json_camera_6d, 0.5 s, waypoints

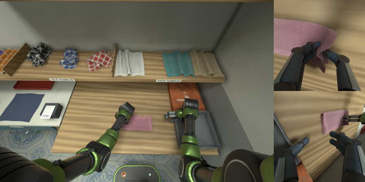R 239 206 927, -61 42 67, -79 -40 -46, 55, tips 0 -36 145, 12 35 147, -12 35 147. L -98 253 1016, 15 57 81, -99 8 12, 0, tips 0 7 143, 12 -5 145, -12 -5 146. Base. Head 0 54. Camera 1002, 0 -58 -81
{"right": {"position": [0.239, 0.206, 0.927], "rotation": [-0.074, 0.812, -0.579, -0.793, -0.400, -0.460], "gripper": 0.055, "thumb": [0.000, -0.036, 0.145], "index": [0.012, 0.035, 0.147], "middle": [-0.012, 0.035, 0.147]}, "left": {"position": [-0.098, 0.253, 1.016], "rotation": [-0.007, 0.817, -0.577, -0.989, 0.080, 0.125], "gripper": 0.000, "thumb": [0.000, 0.007, 0.143], "index": [0.012, -0.005, 0.145], "middle": [-0.012, -0.005, 0.146]}, "base": [0.000, 0.000, 0.000], "head": [-0.001, 0.951]}

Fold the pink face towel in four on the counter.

{"right": {"position": [0.239, 0.206, 0.927], "rotation": [-0.074, 0.812, -0.579, -0.793, -0.400, -0.460], "gripper": 0.055, "thumb": [0.000, -0.037, 0.145], "index": [0.012, 0.036, 0.147], "middle": [-0.012, 0.036, 0.147]}, "left": {"position": [-0.098, 0.253, 1.015], "rotation": [-0.007, 0.811, -0.585, -0.995, 0.053, 0.086], "gripper": 0.050, "thumb": [0.000, 0.033, 0.146], "index": [0.012, -0.031, 0.147], "middle": [-0.012, -0.032, 0.147]}, "base": [0.000, 0.000, 0.000], "head": [0.013, 0.951]}
